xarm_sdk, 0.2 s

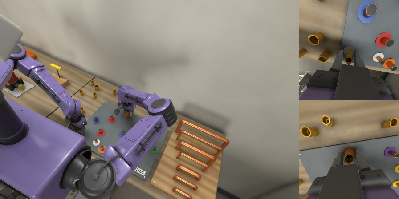R 551 -85 901, 18 0 -98, -1 -100 0, 43. L 303 86 901, 0 0 -100, 0 -100 0, 36. Base. Camera -39 -369 1741, 66 18 -73, 40 -91 14
right.set_servo_cartesian([551.3, -84.9, 901.4, 179.8, -10.2, -0.4])
right.set_gripper_position(385)
left.set_servo_cartesian([302.8, 85.6, 901.5, -179.9, -0.1, 0.2])
left.set_gripper_position(327)
base.move(0.0, 0.0, 0.0)

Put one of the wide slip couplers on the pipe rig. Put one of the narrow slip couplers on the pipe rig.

right.set_servo_cartesian([551.7, -84.8, 900.2, 179.9, -10.1, -0.4])
right.set_gripper_position(441)
left.set_servo_cartesian([303.0, 85.5, 900.7, -179.8, 0.0, 0.2])
left.set_gripper_position(357)
